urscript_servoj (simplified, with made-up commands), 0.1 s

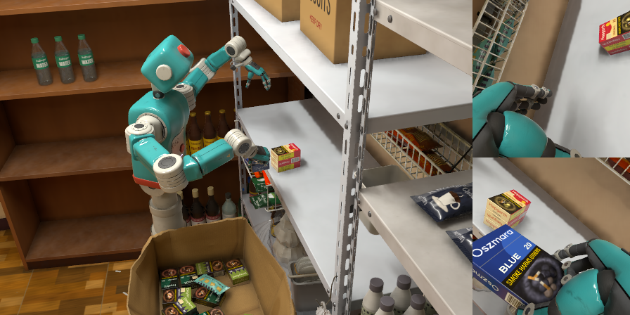R joints 90 46 -76 98 100 -58 17, 379 -49 1028, -20 32 -93, 77 64 5, 34, tips 10 1 82, 10 60 83, 4 29 42, -6 27 38, -14 27 34. L joints 98 98 -53 117 95 -91 20, 265 315 1115, 0 0 -100, -100 0 0, 63, tips 10 8 81, 14 -69 82, 3 -70 83, -8 -70 80, -19 -69 68. Torso joints 365. Camera 782 -1289 1829, -31 80 -51, 94 33 -5
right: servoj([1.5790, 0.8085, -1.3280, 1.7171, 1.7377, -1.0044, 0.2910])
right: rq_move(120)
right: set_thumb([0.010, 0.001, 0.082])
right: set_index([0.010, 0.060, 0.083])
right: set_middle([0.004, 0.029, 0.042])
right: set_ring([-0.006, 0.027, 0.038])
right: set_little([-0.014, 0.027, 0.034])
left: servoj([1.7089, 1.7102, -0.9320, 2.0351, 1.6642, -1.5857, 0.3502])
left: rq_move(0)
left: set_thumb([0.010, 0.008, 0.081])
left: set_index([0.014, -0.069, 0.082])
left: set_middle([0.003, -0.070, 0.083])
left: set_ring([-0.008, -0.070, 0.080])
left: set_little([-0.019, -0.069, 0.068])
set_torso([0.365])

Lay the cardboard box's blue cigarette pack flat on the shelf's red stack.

right: servoj([1.5937, 0.5818, -1.3454, 1.5653, 1.6777, -0.9890, 0.3440])
right: rq_move(180)
right: set_thumb([0.010, 0.016, 0.082])
right: set_index([0.011, 0.046, 0.083])
right: set_middle([0.004, 0.029, 0.043])
right: set_little([-0.014, 0.026, 0.035])
left: servoj([1.7091, 1.7125, -0.9318, 2.0362, 1.6658, -1.5855, 0.3496])
